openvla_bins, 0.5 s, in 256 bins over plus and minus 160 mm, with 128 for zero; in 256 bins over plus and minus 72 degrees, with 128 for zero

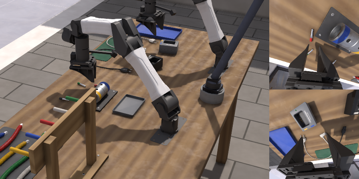R 119 -295 2230, 3 86 51, -48 46 -75, 75. L -176 -49 1925, -2 86 51, -12 51 -85, 32. Camera 984, 3 -86 -51

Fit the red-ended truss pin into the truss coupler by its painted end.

128 128 128 128 128 128 255 129 131 140 128 125 126 109
